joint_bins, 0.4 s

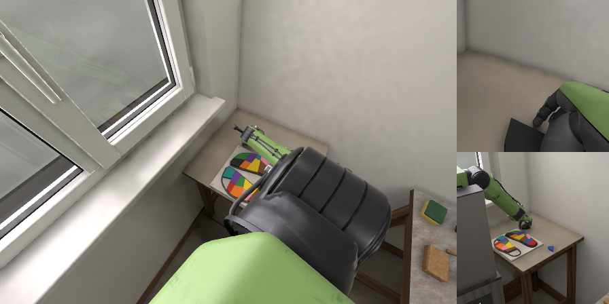R joints 3 38 59 -49 99, 419 -585 20, 28 0 -96, -1 -100 0, 44, tips 15 6 124, 15 87 125, 7 43 74, -10 40 66. Torso joints 849. Base. Head -49 56. Camera 98 -54 793, 37 -43 -82, -75 -66 0

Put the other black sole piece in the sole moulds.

129 128 127 128 128 96 128 132 128 128 123 128 128 128 128 128 128 128 128 128 128 128 128 128
